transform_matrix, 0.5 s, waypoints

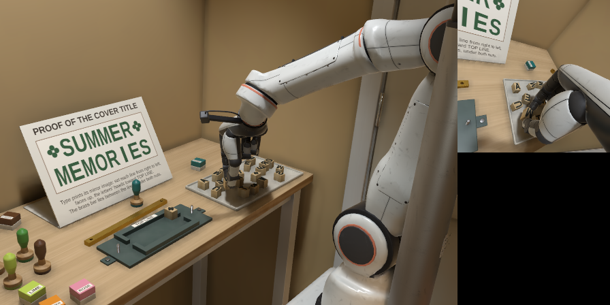R 485 -101 71, 4 -2 -100, 79 -61 4, 9, tips 22 45 176, 22 87 178, 10 62 90, -14 59 80, -31 59 73. Base. Camera -209 731 571, 60 -71 -37, -75 -66 5
matrix: 0.610 0.792 0.039 0.485 0.793 -0.610 -0.016 -0.101 0.012 0.041 -0.999 0.071; gripper: 0.009; thumb: 0.022 0.045 0.176; index: 0.022 0.087 0.178; middle: 0.010 0.062 0.090; ring: -0.014 0.059 0.080; little: -0.031 0.059 0.073
base: 0.000 0.000 0.000

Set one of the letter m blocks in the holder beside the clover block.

matrix: 0.972 0.233 0.012 0.483 0.233 -0.972 -0.032 -0.050 0.004 0.034 -0.999 0.071; gripper: 0.000; thumb: 0.022 0.054 0.174; index: 0.023 0.079 0.176; middle: 0.009 0.063 0.089; ring: -0.015 0.061 0.079; little: -0.030 0.059 0.072
